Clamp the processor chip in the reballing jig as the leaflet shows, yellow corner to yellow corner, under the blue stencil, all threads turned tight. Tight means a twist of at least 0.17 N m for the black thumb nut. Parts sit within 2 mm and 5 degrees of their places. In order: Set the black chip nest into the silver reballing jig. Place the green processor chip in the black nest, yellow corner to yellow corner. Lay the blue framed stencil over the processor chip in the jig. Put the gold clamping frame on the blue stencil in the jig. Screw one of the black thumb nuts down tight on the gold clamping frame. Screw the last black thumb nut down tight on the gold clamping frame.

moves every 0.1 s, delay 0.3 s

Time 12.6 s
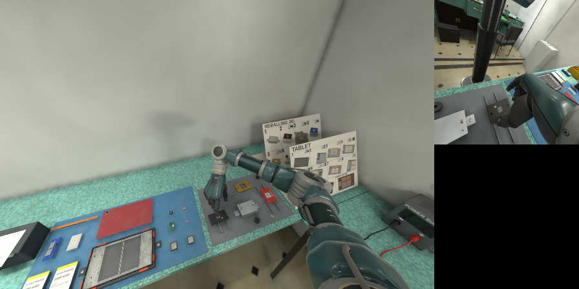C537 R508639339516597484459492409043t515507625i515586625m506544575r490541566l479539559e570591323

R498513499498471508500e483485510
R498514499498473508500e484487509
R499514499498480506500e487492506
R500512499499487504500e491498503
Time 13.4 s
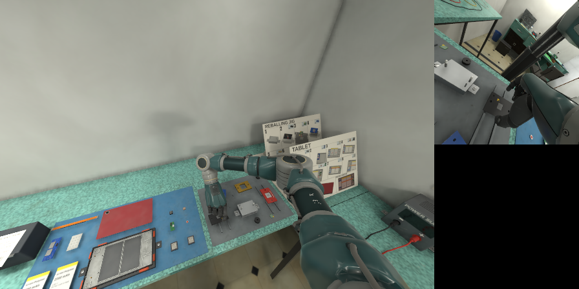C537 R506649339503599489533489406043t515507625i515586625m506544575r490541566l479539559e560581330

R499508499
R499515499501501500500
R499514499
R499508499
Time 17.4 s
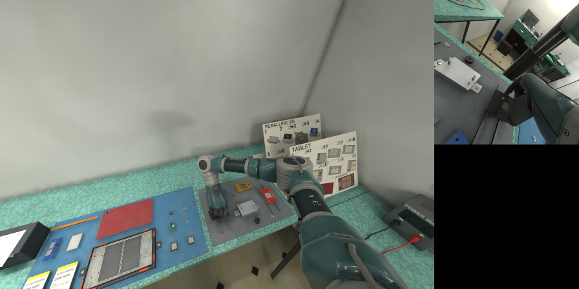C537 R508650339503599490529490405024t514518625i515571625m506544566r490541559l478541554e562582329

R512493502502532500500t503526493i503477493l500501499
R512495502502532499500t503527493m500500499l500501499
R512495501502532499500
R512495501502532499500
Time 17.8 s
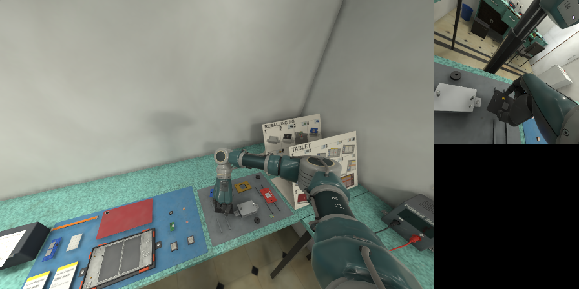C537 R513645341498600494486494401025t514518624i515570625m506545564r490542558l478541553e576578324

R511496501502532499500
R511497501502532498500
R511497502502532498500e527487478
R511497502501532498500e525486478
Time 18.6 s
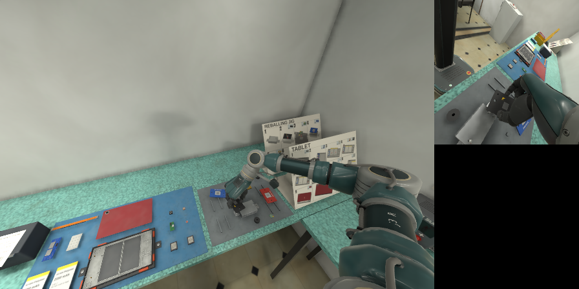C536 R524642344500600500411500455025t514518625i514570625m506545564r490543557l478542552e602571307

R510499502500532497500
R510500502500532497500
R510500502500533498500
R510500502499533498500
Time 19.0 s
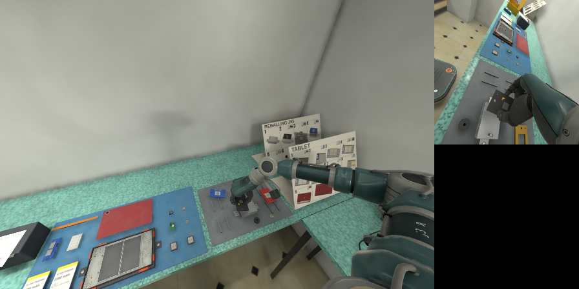C536 R529642346504600500400504501025t514518625i514570625m506545563r490543557l478542552e609567299

R510501502499532498500
R509502502499532497500
R509502502499533497500
R509502503498533498500
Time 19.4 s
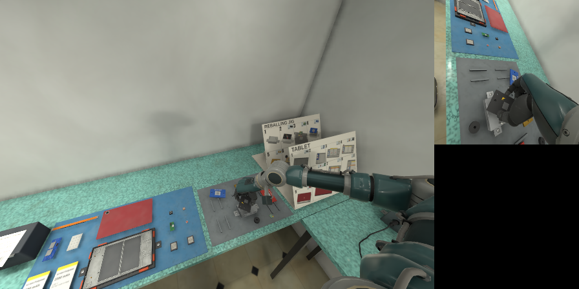C536 R534642347506600497412507546025t514518625i514570625m506545563r490543557l478542552e613564293

R508503502498532499500
R506505501499527499500
R503505500499519499500
R501503500499510499500
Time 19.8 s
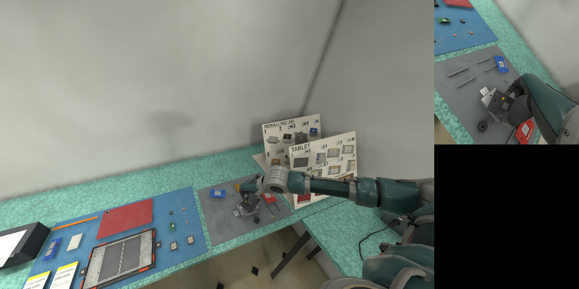C536 R538643348506599491443511581025t514518625i514570625m506545563r490543557l478542552e614563291

hold
hold
hold
hold
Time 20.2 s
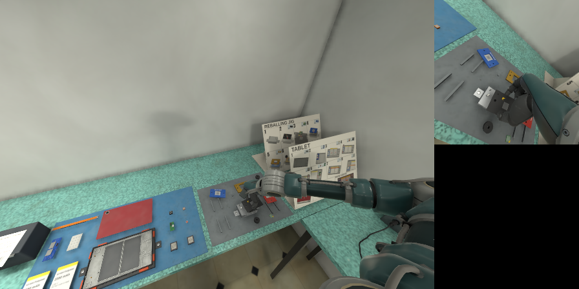C536 R540645349504599488469513594025t514518625i514570625m506545563r490543557l478542552e613565293

R499500499
R497500499499501501500
R495501499498501503500
R494501500498501503500
R494502500498501503500
R494501500497501503500
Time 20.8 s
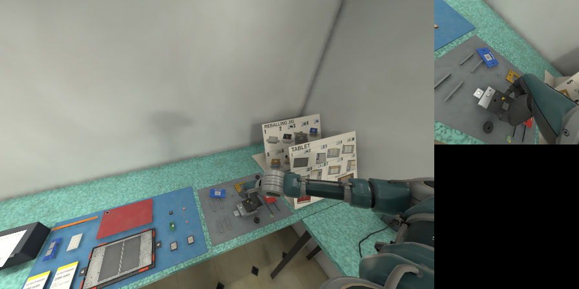C536 R540645349503599487469514594025t514518625i514570625m506545563r490543557l478542552e613565293

R494501500497502503500
R494501500498502503500
R496502499498501503500
R498502499
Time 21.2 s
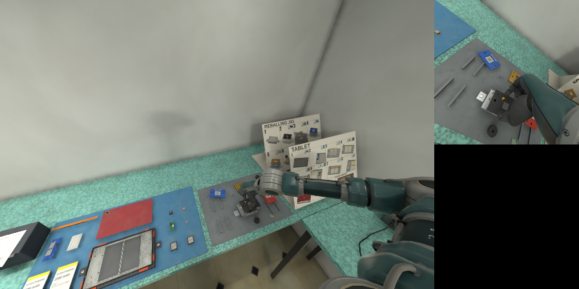C536 R537646349499599483470516594025t514518625i514570625m506545563r490543557l478542552e612566295

R499503499
R499503499
R499499499
Rt505528493m500500499r500501499l500500499
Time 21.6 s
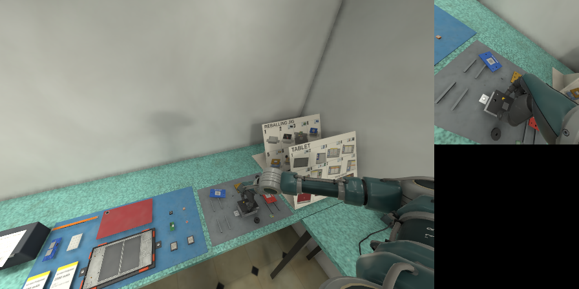C536 R535647350494598480471517594025t514518625i514570625m506545563r490543557l478542552e611567295

hold
hold
hold
hold
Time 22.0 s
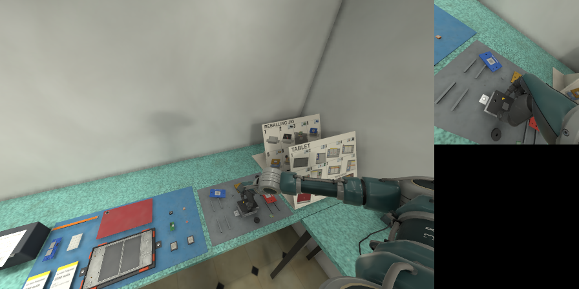C536 R535647350494598480471517594025t514517625i514570625m506545563r490543556l478542551e611567296

hold
R500500498
hold
R500500497
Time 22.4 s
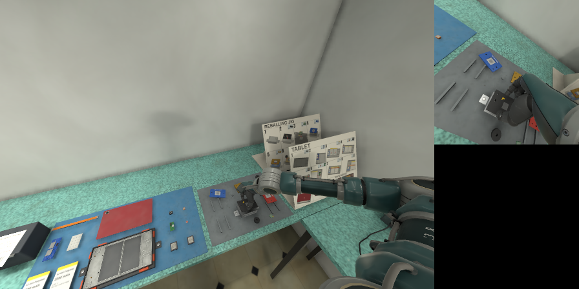C536 R535647350494598480471517594025t515517625i514570625m506545563r490543556l478542551e611567296

hold
R500500498t502528493i504478494
R500500499
hold
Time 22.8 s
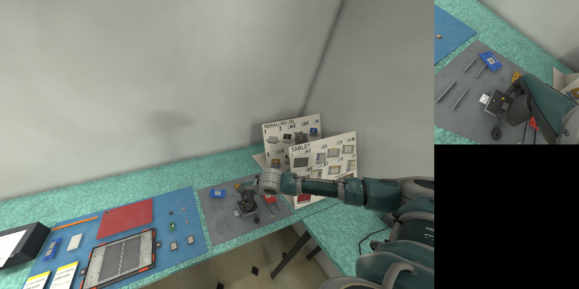C536 R535647349494598480471517594025t515517625i514570625m506545563r490543556l478542551e611567295

hold
hold
R499501499
R499503499500501500500
R499503499
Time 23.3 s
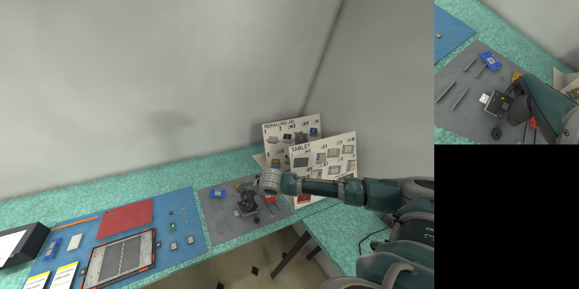C536 R536648349494598480471517594025t514517625i516570625m506545563r490543556l478542551e611567295

R499503499
R499502499t504528492
R499502499
R499499499
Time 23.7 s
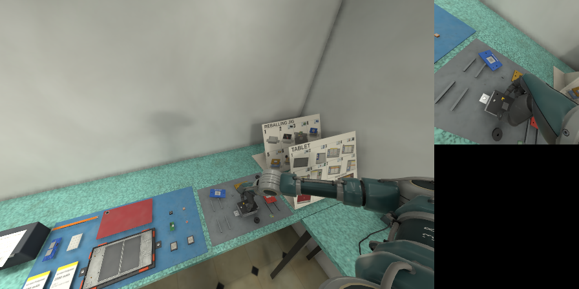C536 R536649350494598480472518594025t514517625i516570625m506545563r490543556l478542551e611567296

hold
hold
hold
hold
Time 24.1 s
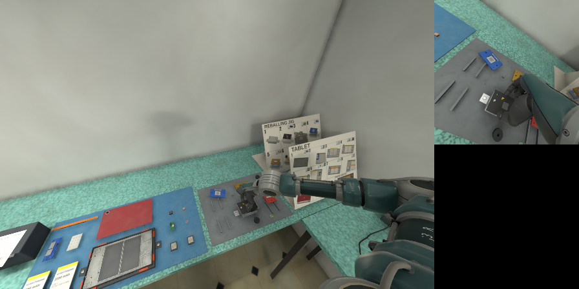C536 R536649350494598480472518594025t515517624i516570625m506545563r490543556l478542551e611568296

hold
R499500499
R499501499
R499502499t504528493
R499503499
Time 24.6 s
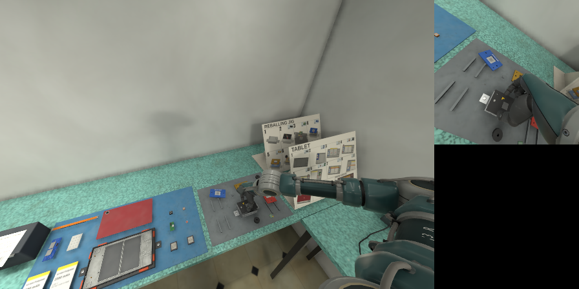C536 R535649350494598480472517594025t515517624i516570625m506545563r490543556l478542551e611567296

R499503499
R499504499
R499505499t502527493i503476492
R499499499
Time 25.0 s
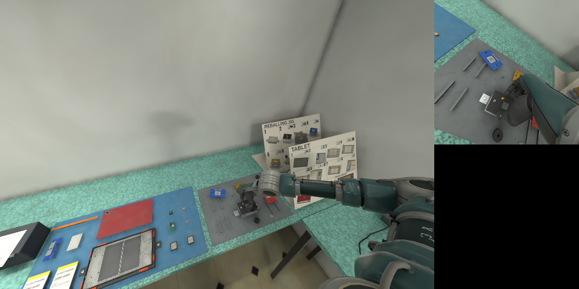C536 R535650350494598480472517594025t515517624i516570625m506545563r490543556l478542551e611568296

hold
hold
hold
hold
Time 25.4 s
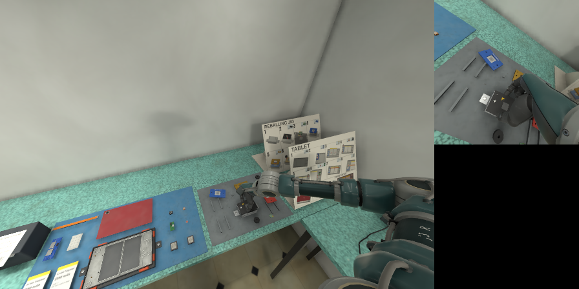C536 R535651350494598480472518594025t515516625i517569625m506545563r490543556l478542551e611568297

hold
R500500498
R500502498
R499504498
R500499499
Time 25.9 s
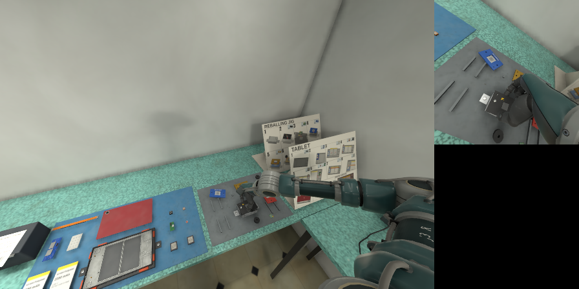C536 R535651350494598480472517594025t514516625i517568625m506545563r490543556l478542551e611568296

hold
hold
R499499498
hold
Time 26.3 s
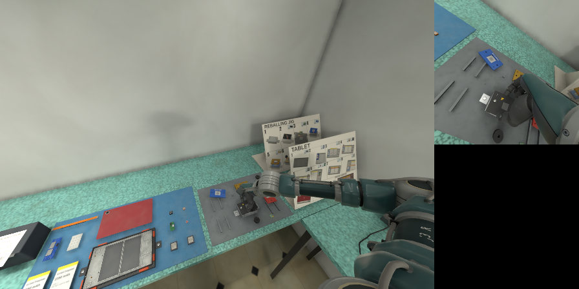C536 R536651350494598480472518594025t515516625i517568625m506545563r490543556l478542551e611568296

hold
R499500498
R499502498
R499504498
R499499499
hold
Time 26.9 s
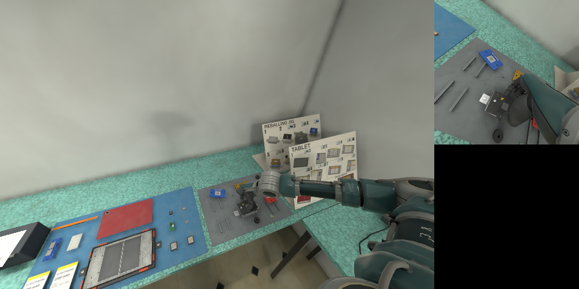C536 R536651350494598480472517594025t515516624i517568625m506545563r490543556l478542551e611568296

hold
hold
hold
hold
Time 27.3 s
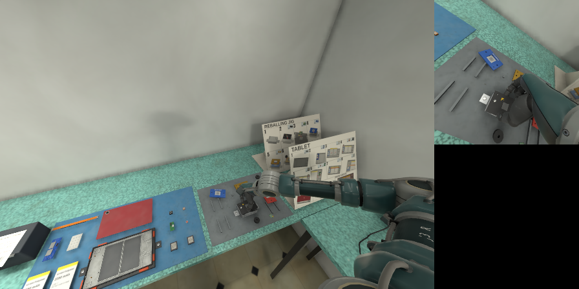C536 R535651350494598480472518594025t514516624i517568625m506545563r490543556l478542551e611568296

R500500498
R500502498
R500504498
R499499499
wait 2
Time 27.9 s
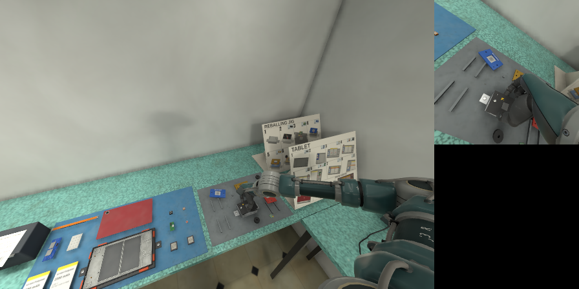C536 R536651350494598480472517594025t514516624i517568625m506545563r490543556l478542551e611568296

hold
hold
hold
R500500498
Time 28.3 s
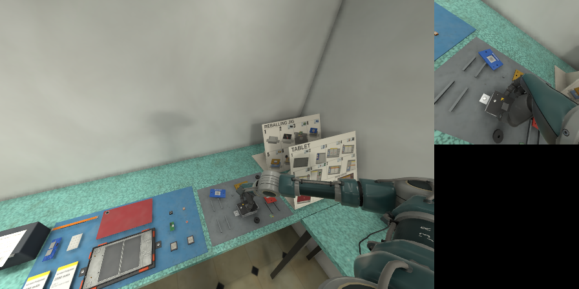C536 R535651350494598480472518594025t514516624i517568625m506545563r490543556l478542551e611568296

R500502498
R499504498
R499499499
R500499498
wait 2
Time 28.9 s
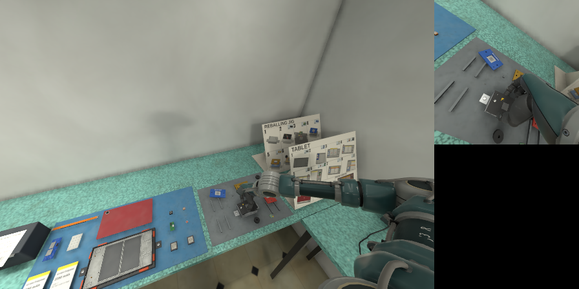C536 R535651350494598480472517595025t514516624i517568625m506545563r490543556l478542551e611568296

hold
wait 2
R499502498
R499504498
R499499499
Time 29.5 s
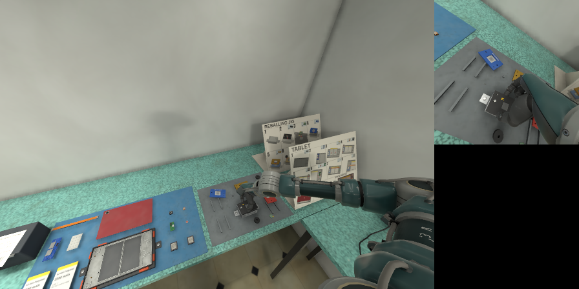C536 R536651350494598480472517594025t515516624i517568625m506545563r490543556l478542551e611568296

R500499498
hold
hold
hold
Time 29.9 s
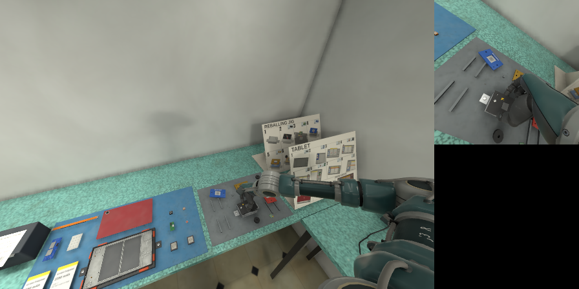C536 R535651350494598480472518594025t514516624i517568625m506545563r490543556l478542551e611568296

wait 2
R499501498
R499504498
R499506498
R500499498
hold
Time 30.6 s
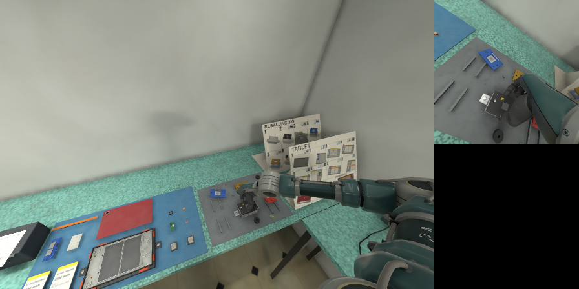C536 R536651350494598480472517594025t514516624i517568625m506545563r490543556l478542551e611568296

hold
hold
hold
hold
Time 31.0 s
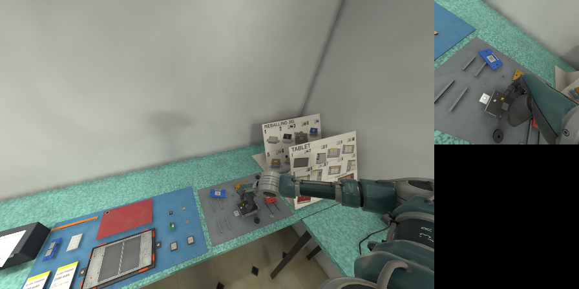C536 R536651349494598480472517594025t515516624i517568625m506545563r490543556l478542551e611568296

hold
R499500497
R498500497
R498500496
R498500496
R498501496
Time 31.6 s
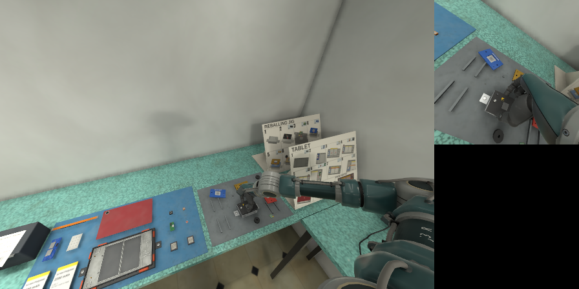C536 R536651349494598480472517595025t515516624i517569625m506545563r490543556l478542551e611568296

hold
R499501497
R499501498
hold
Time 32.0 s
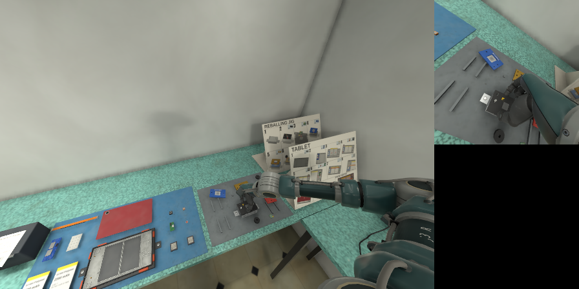C537 R535651349494598481472517595025t514517624i517569625m506545563r490543556l478542551e611568296

hold
hold
R499502497
R499504497
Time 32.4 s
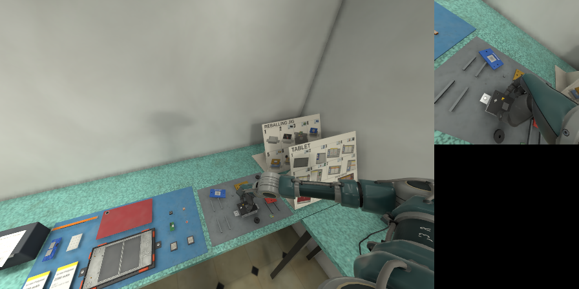C536 R535651349494598480472517595025t514517624i517569625m506545563r490543556l478542551e611568296

R499505497
R499505497
R499505497
R499499498
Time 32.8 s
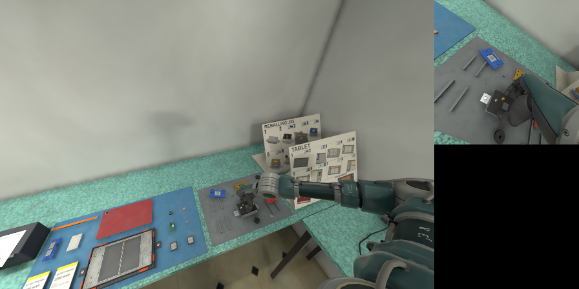C536 R535652349494598481472517595025t514517624i517569625m506545563r490543556l478542551e611569296

hold
hold
hold
hold
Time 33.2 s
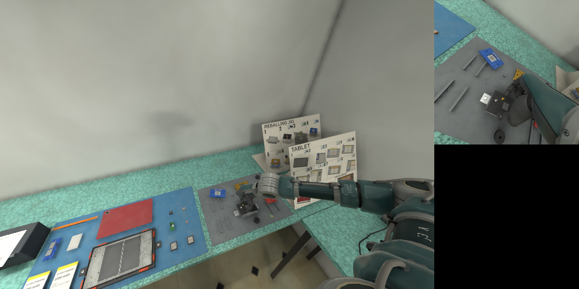C536 R535652350494598481472517595025t514517624i517569625m506545563r490543556l478542551e610569296

hold
R499501497
R499503497
R499505497
R499505497
R499499498
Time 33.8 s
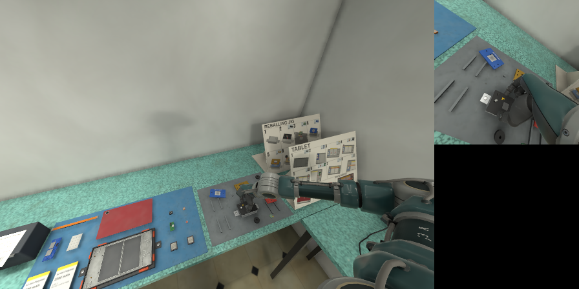C536 R535652349494598481472517595025t514517624i517569625m506545563r490543556l478542551e610569296

hold
hold
hold
hold
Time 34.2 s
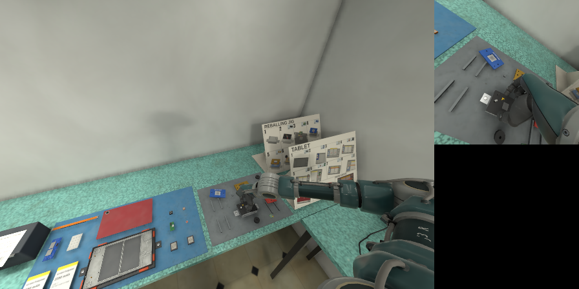C536 R535652350494598481472517595025t514517624i517569625m506545563r490543556l478542551e610569296

hold
R499501497
R499503497
R499505497
R499505497
R500499498
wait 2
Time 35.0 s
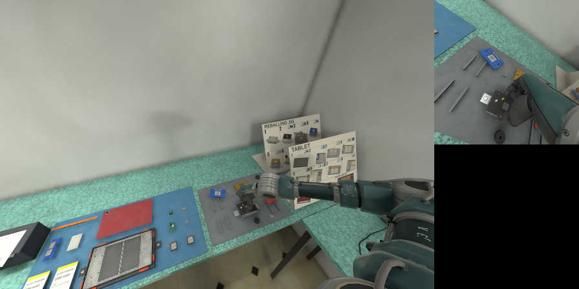C536 R535653350494598481472517595025t514516624i517569625m506545563r490543556l478542551e610569296

R499500498
hold
hold
R499501497
R499503497
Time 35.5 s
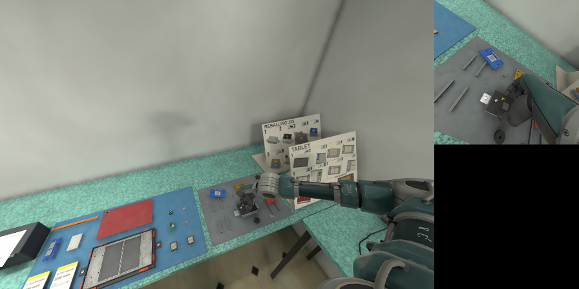C536 R535652349494598480472517594025t514517624i517569625m506545563r490543556l478542551e610569296

R499505497
hold
R499499498500500500500
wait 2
R499500498
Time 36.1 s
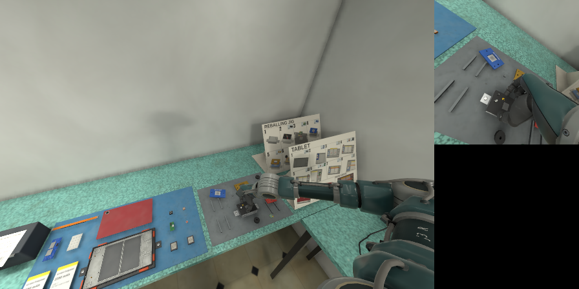C536 R535653350494598481472517595025t514516624i517568625m506545563r490543556l478542551e610569297

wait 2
Rt503522494i502478493
Rt502518497i500487498m500500501
Rt502505501i499505502m500499504r500499501l500500501
Rt502488502i499524502m500498507r500499502l500500502
Rt500474499i499531499m500499508r500496506l501498505
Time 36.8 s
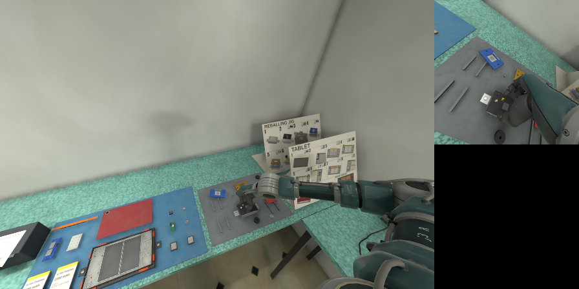C536 R535652349494598481472516595025t514516624i517569625m506545563r490543556l478542551e611569296

Rt500473498i500525498m500500507r500498505l501498507
Rt500483497i500514497m500501505l501499504
R500499499t501493498i500506498r500500502
Rm500500501r500500502l500500502
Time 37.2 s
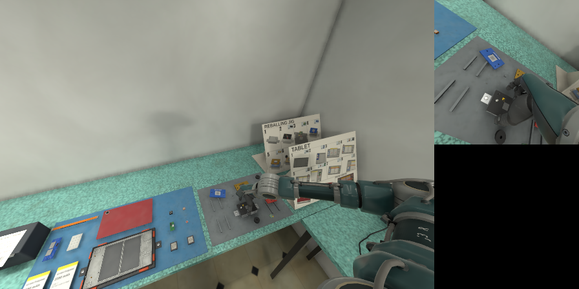C536 R535653349494598481472517595055t514499625i515596626m506543571r490540560l478540554e611569296

Rr500500502
Rr500500502
Rr500500502l501499501
Rr500500502
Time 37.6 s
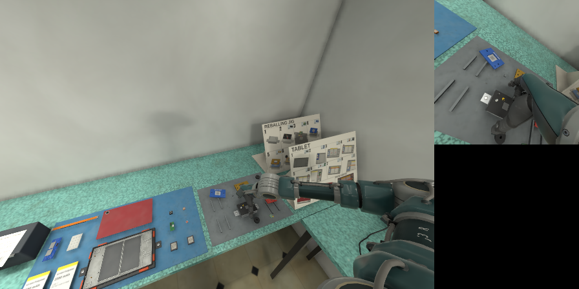C536 R535653349494598481472517595070t515488623i515603624m506544574r490540563l478540558e611569296

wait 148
R499499498t500502501i500499500
R499496498t500512502i500494501
R500492498t500516501i500489501
R502488498t500513498i500491499
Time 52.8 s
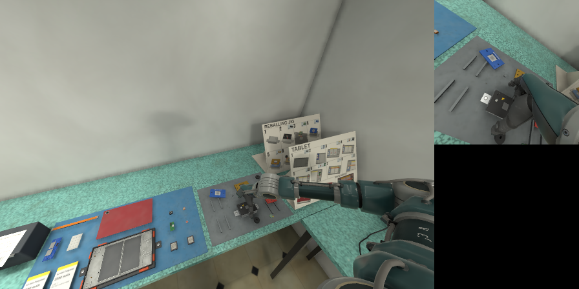C536 R535653349494598481472517595070t515488623i515604624m506544574r490540566l479539560e611569296

R506487496t500509493
R521488492503496500500t500510487i500493490
R536490487506493501500t501510485i501489483
R543497483508491501500t501510489i501490485
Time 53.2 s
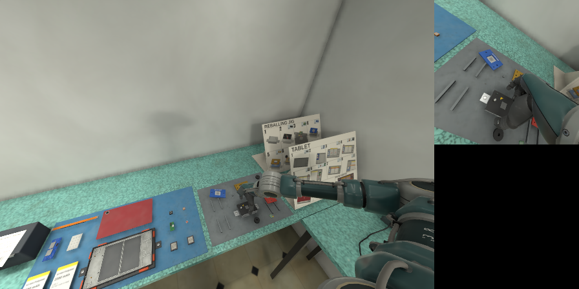C536 R536649349494598481472517595047t515504623i515590626m506544574r490540566l479539560e611568295

R543505484509491502500t501512494i501491491
R540516485509491502500i501490498
R535523488509492502500t501509499i501489499
R523523490506494502500t500499499i500499499
